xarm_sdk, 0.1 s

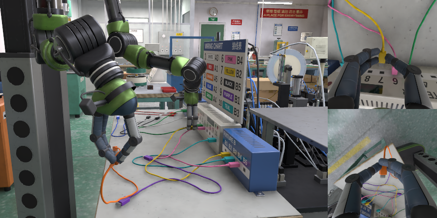R 334 -480 172, -1 1 -100, -97 24 1, 1, tips 0 -10 143, 12 1 142, -12 16 147. L 460 108 73, 2 -9 -100, -18 98 -9, 9, tips 0 13 144, 12 -13 146, -12 -13 146. Base. Camera 497 -982 383, -13 97 -22, 99 13 0
right.set_servo_cartesian([334.2, -480.3, 172.1, 179.3, 0.2, -104.1])
right.set_gripper_position(5)
right.move_thumb(0.0, -9.6, 142.9)
right.move_index(11.5, 0.6, 141.7)
right.move_middle(-11.5, 16.0, 147.4)
left.set_servo_cartesian([460.4, 107.6, 73.3, -174.8, 0.1, -169.3])
left.set_gripper_position(64)
left.move_thumb(0.0, 13.2, 143.6)
left.move_index(11.5, -13.4, 145.8)
left.move_middle(-11.5, -13.3, 145.9)
base.move(0.0, 0.0, 0.0)

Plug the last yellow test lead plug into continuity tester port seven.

right.set_servo_cartesian([334.3, -480.1, 172.2, 179.3, 0.2, -104.1])
right.set_gripper_position(0)
right.move_thumb(0.0, 5.6, 135.5)
right.move_index(11.5, -3.0, 139.9)
right.move_middle(-11.5, -4.4, 138.6)
left.set_servo_cartesian([461.4, 108.0, 72.7, -174.8, 0.1, -168.8])
left.set_gripper_position(0)
left.move_thumb(0.0, -11.7, 130.5)
left.move_index(11.5, 8.5, 134.8)
left.move_middle(-11.5, 8.7, 134.9)
base.move(0.2, 0.1, 0.0)
